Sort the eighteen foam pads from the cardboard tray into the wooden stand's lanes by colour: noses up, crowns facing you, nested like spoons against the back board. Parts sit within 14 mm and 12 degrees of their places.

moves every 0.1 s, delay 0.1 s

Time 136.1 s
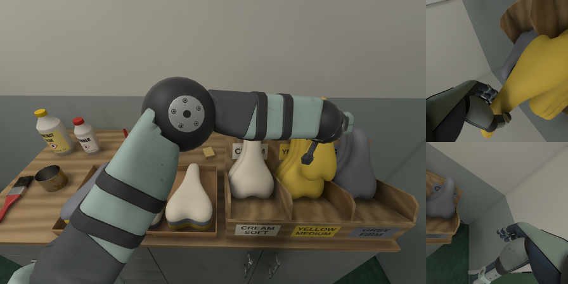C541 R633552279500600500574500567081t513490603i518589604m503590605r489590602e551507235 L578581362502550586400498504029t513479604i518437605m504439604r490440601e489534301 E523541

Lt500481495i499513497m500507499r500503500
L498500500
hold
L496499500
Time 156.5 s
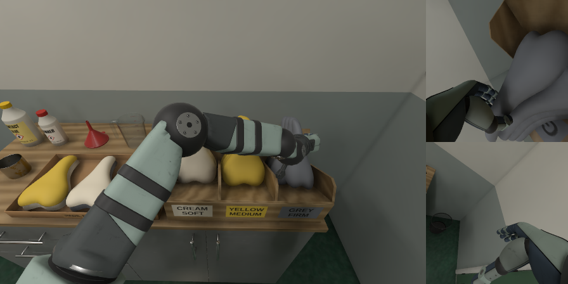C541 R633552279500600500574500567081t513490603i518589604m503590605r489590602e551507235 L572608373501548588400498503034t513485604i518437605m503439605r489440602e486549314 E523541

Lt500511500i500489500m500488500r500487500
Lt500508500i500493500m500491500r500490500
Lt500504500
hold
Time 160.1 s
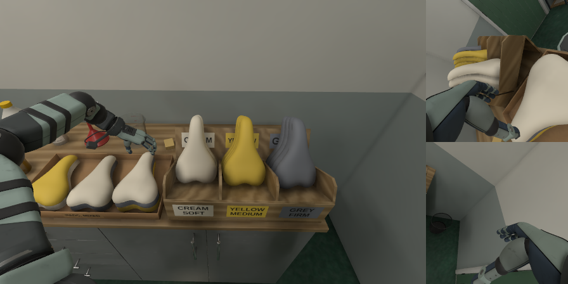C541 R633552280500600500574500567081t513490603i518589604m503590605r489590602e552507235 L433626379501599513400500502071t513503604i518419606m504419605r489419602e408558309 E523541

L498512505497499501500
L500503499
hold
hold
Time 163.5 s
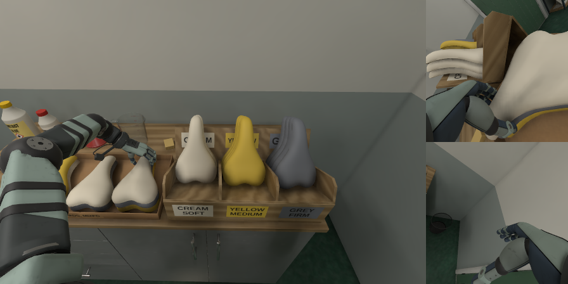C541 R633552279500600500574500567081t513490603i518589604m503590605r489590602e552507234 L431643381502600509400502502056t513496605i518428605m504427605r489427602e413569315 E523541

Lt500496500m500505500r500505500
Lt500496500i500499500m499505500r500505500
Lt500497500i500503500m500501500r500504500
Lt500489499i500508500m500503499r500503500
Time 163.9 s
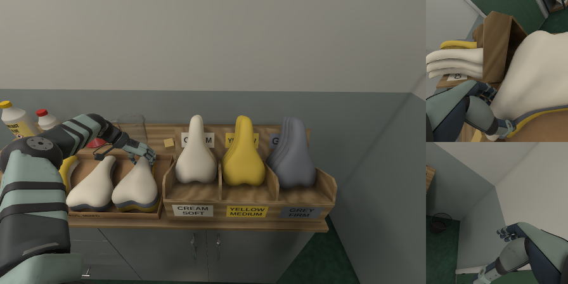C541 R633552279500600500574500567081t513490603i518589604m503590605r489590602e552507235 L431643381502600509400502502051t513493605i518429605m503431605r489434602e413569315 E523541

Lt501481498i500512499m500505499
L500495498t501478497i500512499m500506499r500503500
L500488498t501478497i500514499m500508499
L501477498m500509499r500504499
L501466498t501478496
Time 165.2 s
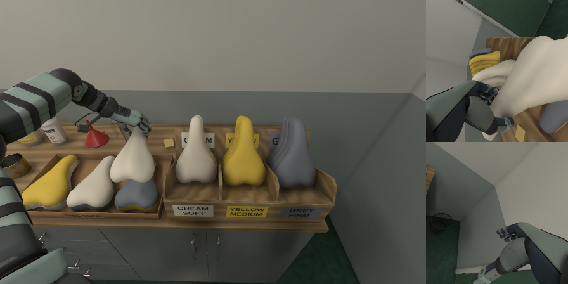C541 R633552279500600500574500567081t513490603i518589604m503590605r489590602e552507235 L438600381503594534400502503041t513487604i518433606m503435605r489436601e403549300 E523541

L531458495517500500500
L534463494518501500500t501479496i499515497m500510498e490505490
L537468494519501500500e492512497
L539473495519500500500e494512500
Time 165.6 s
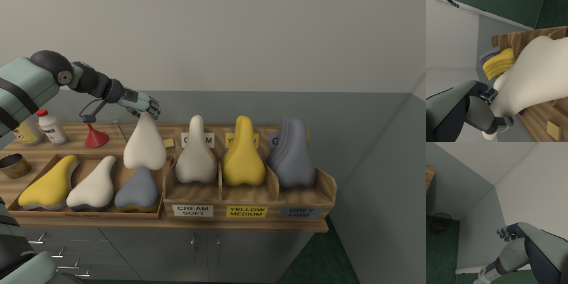C541 R633552280500600500574500567081t513490603i518589604m503590605r489590602e552507235 L449585380502584554400500504039t513486604i518434606m503436605r489437602e399549296 E523541

L541480495518500500500t501479495r500503500e498510504
L545486494518501499500
L547496495518501499500
L548505495516501500500
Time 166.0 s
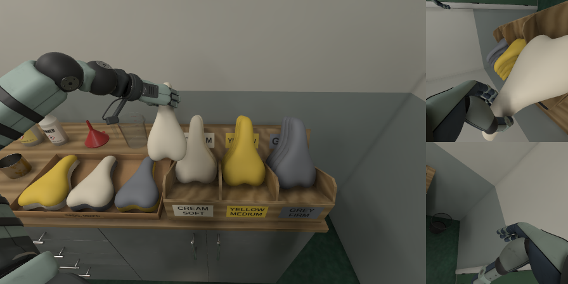C541 R633552280500600500574500567081t513490603i518589604m503590605r489590602e552507235 L467576380502566575400499504036t513486604i517436605m503438605r489439602e398553296 E523541

L541512495512500500500t500480496r501503500
L530514496508500500500
L517511498
L506505498502501500500
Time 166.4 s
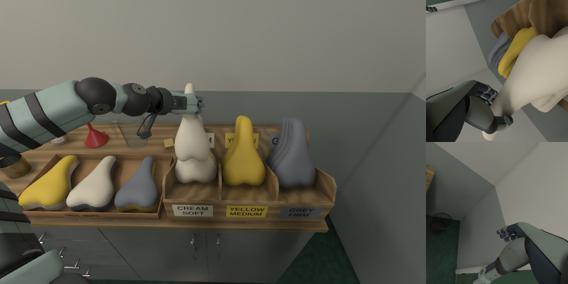C541 R633552280500600500574500567081t513490603i518589604m503590605r489590602e552507235 L484579379502552586400498504034t513484604i517437605m503439605r490440602e401552300 E523541

L500501498
Lr500503499
hold
hold
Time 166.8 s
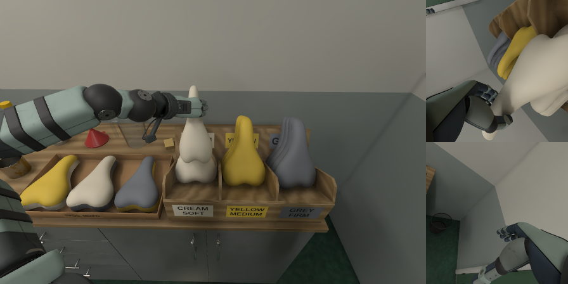C541 R633552279500600500574500567081t513490603i518589604m503590605r489590602e552507235 L485581379503550587400498505032t513483604i517438605m503439605r490441602e402552301 E523541

L501506495
L501515491
L500526486501499501500
L500535482t499480495i500514498m501508499r500502500
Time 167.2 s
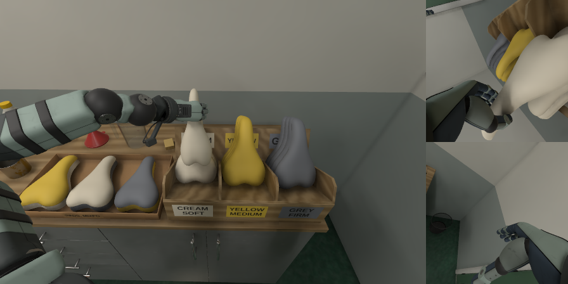C541 R633552280500600500574500567081t513490603i518589604m503590605r489590602e552507235 L485584377503550586400498505031t513482604i517438605m503440604r490442601e401554301 E523541

L500540483501500502500
L500538488501500502500
L501530497501500501500
L501520506
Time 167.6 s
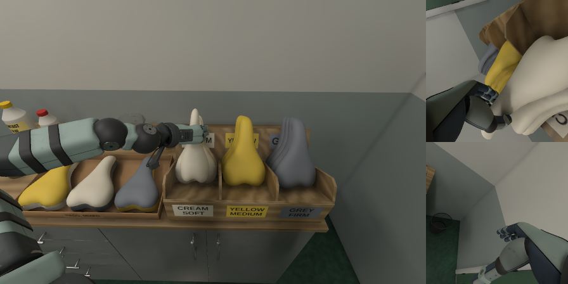C541 R633552280500600500574500567081t513490603i518589604m503590605r489590602e552507235 L485602371501549587400495504029t512482604i517440606m504441605r490442602e399561301 E523541

L501512509
L500507508t501485497i500508498m500505499r500502500
L500503503t500495499i500503499m500501499r500501500
L500500500t500501500i500499500m500499500r500499500
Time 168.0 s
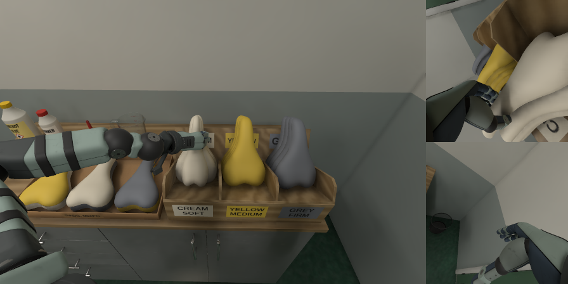C541 R633552280500600500574500567081t513490603i518589604m503590605r489590602e552507235 L485607375501548587400495504028t512482604i517441606m504442605r490442602e400562303 E523541

Lt500501500
Lt500501500i500499500m500499500r500498500
Lt500501500i500499500m500499500r500498500
Lt500503500i500497500m500497500r500496500
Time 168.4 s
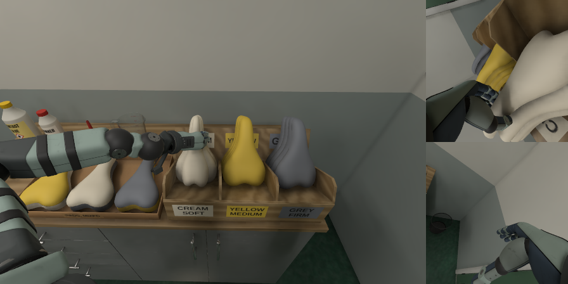C541 R633552280500600500574500567081t513490603i518589604m503590605r489590602e552507235 L485607375501548587400495504032t512484605i517439606m504440605r489441602e400562303 E523541

Lt500506500i500493500m500493500r500492500
Lt500509500i500491500m500490500r500490500
Lt501510500i500490500m500489500r500488500
Lt501510500i500490500m500489500r500488500
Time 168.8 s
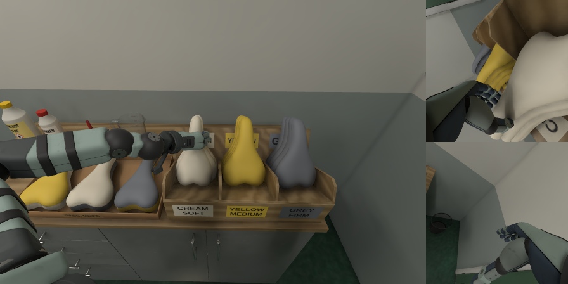C541 R633552280500600500574500567081t513490603i518589604m503590605r489590602e552507235 L485607375501548587400495504044t512489605i517433606m504434605r489434602e400562303 E523541

Lr500492500
hold
Lt500501500
hold
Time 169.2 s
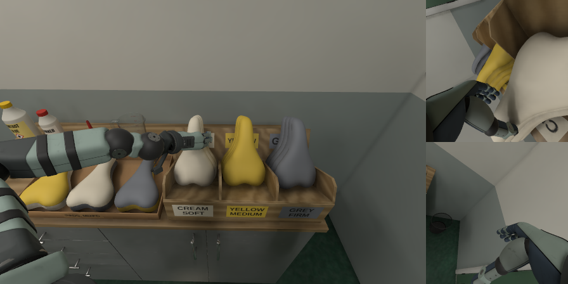C541 R633552280500600500574500567081t513490603i518589604m503590605r489590602e552507235 L485607375501548587400495504063t513499605i518423606m504423605r489422602e400562303 E523541

hold
L500493492t500503500i500496500m500496500r500496500
L501485486
L508477480500499500500e500494498
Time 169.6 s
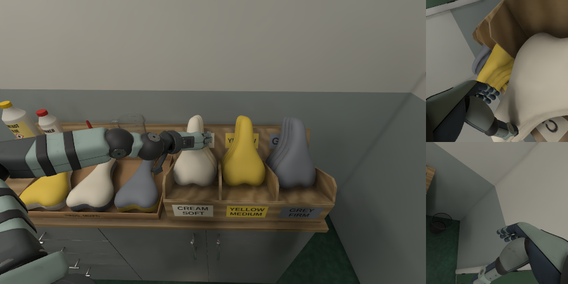C541 R633552280500600500574500567081t513490603i518589604m503590605r489590602e552507235 L485605373501548588400495504067t512501605i518421606m504421605r489420602e399561301 E523541

L518473477e510482504
L535477484500497501500e531465516
L550482494500496501500
L558488498499496501500
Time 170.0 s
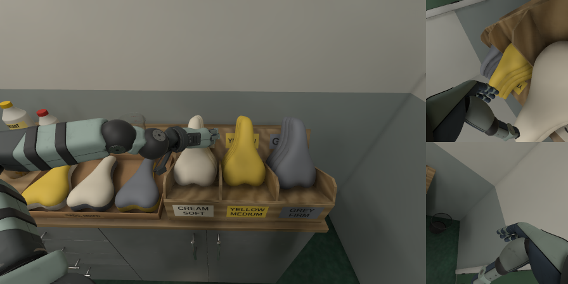C541 R633552280500600500574500567081t513490603i518589604m503590605r489590602e553507235 L493596367499548588400495502071t512502605i518419606m504419605r489419602e405554305 E523541

L559489499499497501500
L557490498500497501500
L556491497500497501500e568481510
L555493497500497501500e566489507
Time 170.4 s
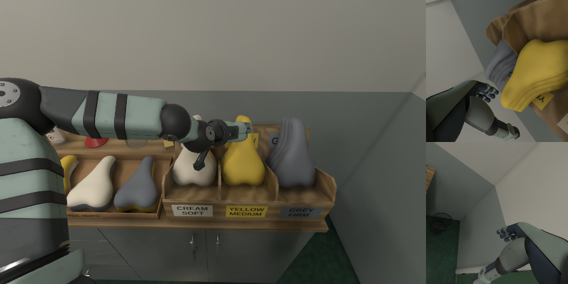C541 R633552280500600500574500567081t513490603i518589604m503590605r489590602e551507234 L516591367493549587400493496071t512502605i518419606m504419605r489418602e432537312 E523541

L556495498499497500500e566494503
L557496498500497500500e565499498
L557498499500497501500e564505495
L556500499500497501500e562511492
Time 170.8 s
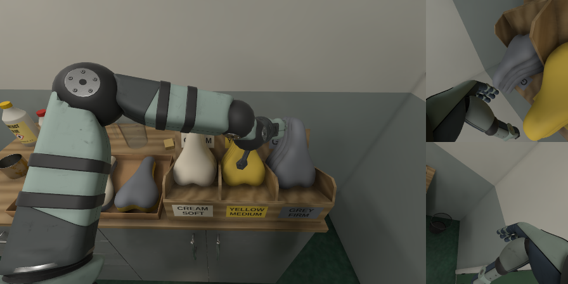C541 R633552279500600500574500567081t513490603i518589604m503590605r489590602e551507235 L544589367488549586401492491071t512502605i518419606m504419605r489418602e466534313 E523541

L555504499500497501500e561516489
L552511499500497500500e558523487
L547516499500498500500e553528487
L531520500500498500500
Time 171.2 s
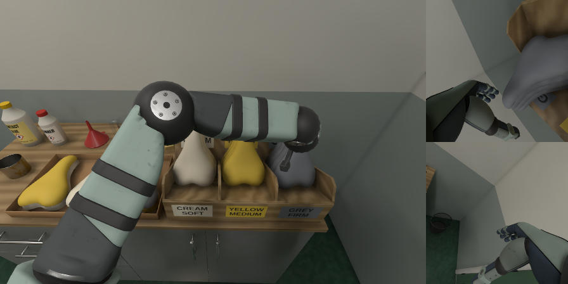C541 R633552279500600500574500567081t513490603i518589604m503590605r489590602e551507235 L567593367483550585401490486071t512502605i518419606m504419605r489418602e491543307 E523541

L515519500
L504512500
hold
hold
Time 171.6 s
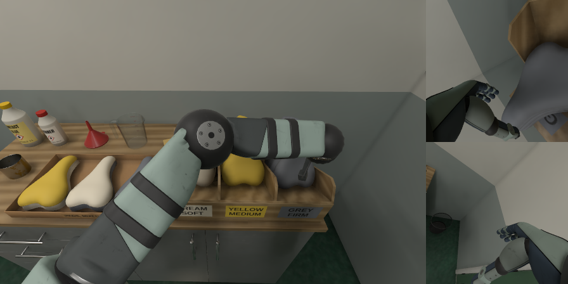C541 R632552279500600500574500567081t513490603i518589604m503590605r489590602e550507235 L574600367482550585402490485071t512502605i518419606m504419605r489418602e496548306 E523541

hold
hold
hold
L497500500
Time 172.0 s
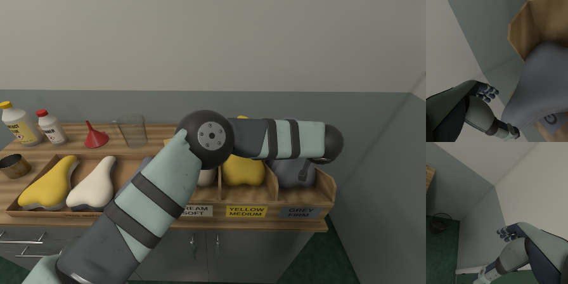C541 R633552279500600500574500567081t513490603i518589604m503590605r489590602e551507235 L574599367482550585402490485071t512502605i518419606m504419605r489418602e496548306 E523541

L496500500
L496499500
hold
hold
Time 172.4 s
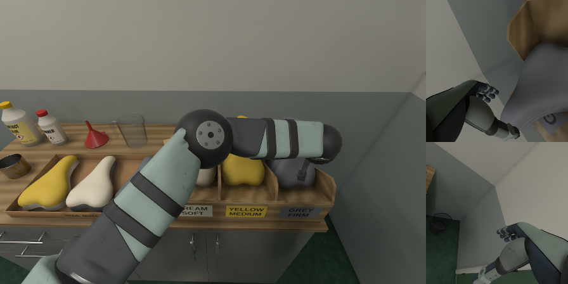C541 R633552279500600500574500567081t513490603i518589604m503590605r489590602e551507235 L574600368482550585402490485071t512502605i518419606m504419605r489418602e496548306 E523541

hold
L497504506
L495510513501500501500
L494512516
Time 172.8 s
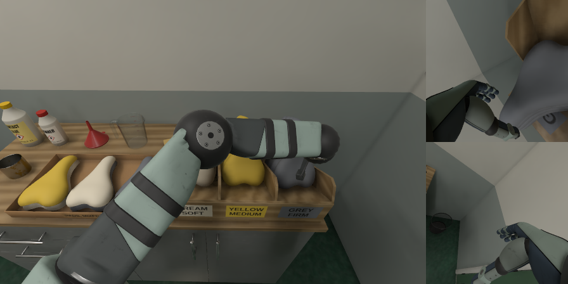C541 R633552279500600500574500567081t513490603i518589604m503590605r489590602e551507235 L573601370482549585402490485071t512502605i518419606m504419605r489418602e496548307 E523541

L495511514
L496508511
L496506508
hold
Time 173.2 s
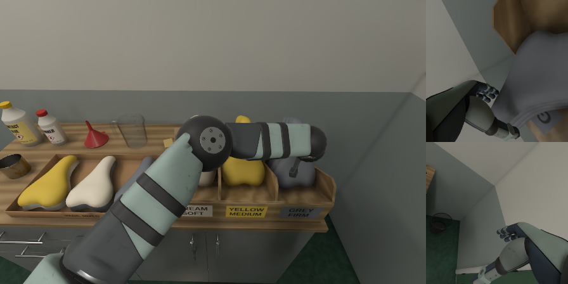C541 R633552279500600500574500567081t513490603i518589604m503590605r489590602e551507235 L572606376481549585402489485071t512502605i518419606m504419605r489418602e496553309 E523541

hold
hold
Lt500497500i500502500m500504500r500504500
Lt500495500i500503500m500505500r500505500
Li500503500m500505500r500505500
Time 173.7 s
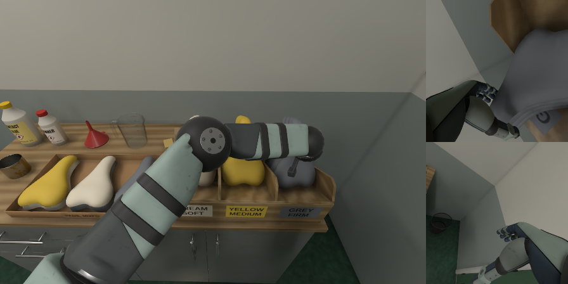C541 R633552279500600500574500567081t513490603i518589604m503590605r489590602e551507235 L572606376481549585402489485068t513501605i518420606m504421605r489420602e496553309 E523541

Lt500496500i500503500m500505500r500505500
Lt500496500i500503500m500505500r500505500
Lt500496500i500503500m500505500r500505500
Lt500496500i500503500m500505500r500505500
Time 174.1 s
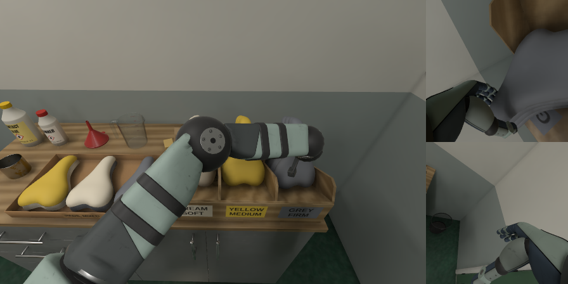C541 R633552279500600500574500567081t513490603i518589604m503590605r489590602e551507235 L572606376481549585402489485057t513495605i517424606m504427605r489427602e496553309 E523541

Lt500496500i500503500m500505500r500505500
Lt500496500i500503500m499500500r500505500
Lt500496500i500503500m500498500r500505500
Lt500496500i500503500m500498500r500505500
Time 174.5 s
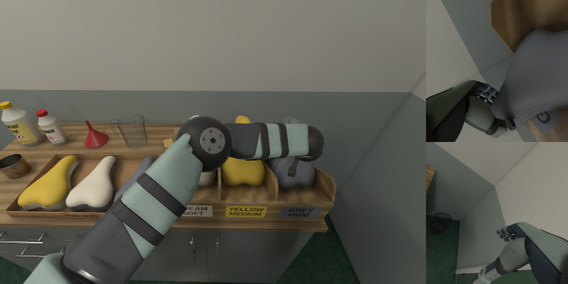C541 R633552279500600500574500567081t513490603i518589604m503590605r489590602e551507235 L572606376481549585402489485050t513491605i517427606m503430605r489433602e496553309 E523541

Lt500501500i500498500m500501500r500502500
Lt500495500i500501500m500503500r500499500
Lt501489499i500504500m500504500r500499500
Lt501485498i500507499m500504499
Lm500504499r500502500
L498497498t501486498i500509499m500507499r500503500
L498494495
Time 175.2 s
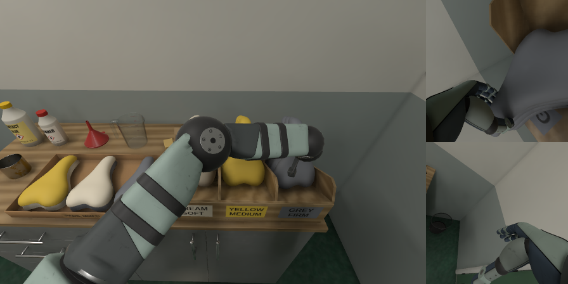C541 R633552279500600500574500567081t513490603i518589604m503590605r489590602e551507235 L572606376481549585402489485046t513488604i517429605m503430605r489433602e496553309 E523541

L498489490r500503499
L497484485501503498500t500486498r500503499
L496484484503507496500
L494490486505510495500e476489510
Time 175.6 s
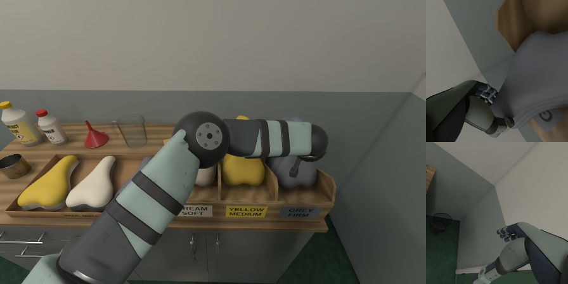C541 R633552279500600500574500567081t513490603i518589604m503590605r489590602e551507235 L571602372483548586401490486044t513488604i517430605m503432605r489435602e493549309 E523541

L494495490505510494500
L495497493504509495500
L497498496503506497500
L499499497
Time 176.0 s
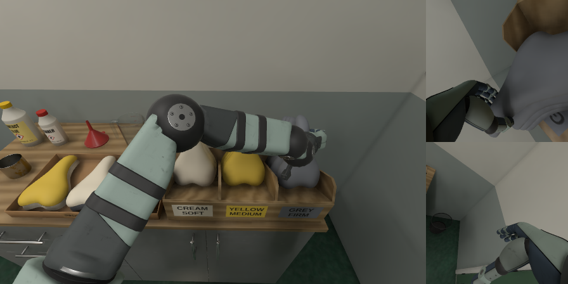C541 R633552279500600500574500568081t513490603i518589604m503590605r489590602e551507235 L571599368499543590400498500043t513487604i517431605m503432605r489436601e485544312 E523541

hold
Lt499486498i500509500m500506499r500502500
hold
L498500501499500501500
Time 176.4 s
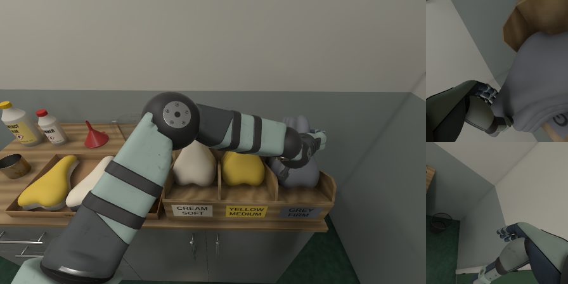C541 R633552279500600500574500567081t513490603i518589604m503590605r489590602e551507235 L571599368502542591400499502041t513486604i517432605m503433605r489436602e483544313 E523541

L497501503497500503500
L497505507496500503500
L498509512i500507499r501503500
L499511513499500501500
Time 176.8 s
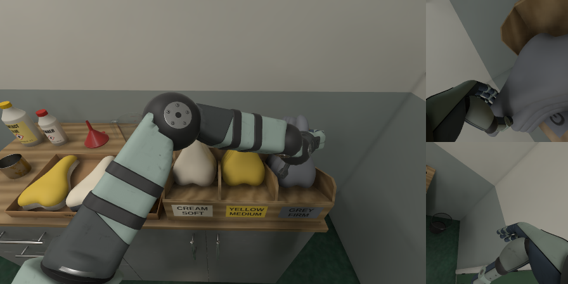C541 R633552279500600500574500567081t513490603i518589604m503590605r489590602e551507235 L570601370500545589400496502039t512485604i517433606m503434605r489437602e484546313 E523541

L499510511
L499506507t500494499i500503500m500502500r500501500
Lt500501500i500499500m500499500r499499500
hold
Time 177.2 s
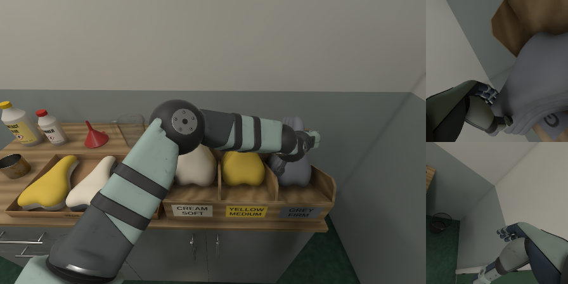C541 R633552279500600500574500567081t513490603i518589604m503590605r489590602e551507234 L570605374500546589400495502039t512485604i518433605m503435605r490437602e485548314 E523541

Lt500501500i500498500m500498500r500498500
Lt500501500r500498500
Lt500501500i500498500m500498500r500498500
Lt500505500i500495500m500495500r500495500
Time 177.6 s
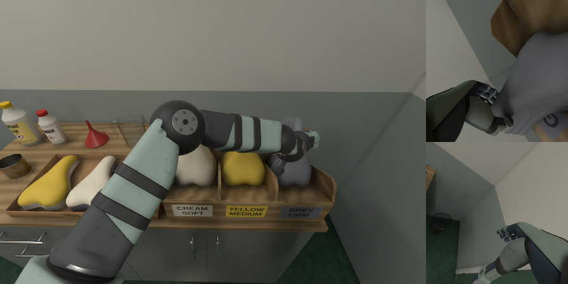C541 R633552279500600500574500567081t513490603i518589604m503590605r489590602e551507235 L570605374500546589400495502042t513486605i518431606m503433605r489436602e485548314 E523541

Lt500509500i500492500m500492500r500490500
Lt500511500i500491500m500490500r500488500
Li500495500m500494500
Li500499500
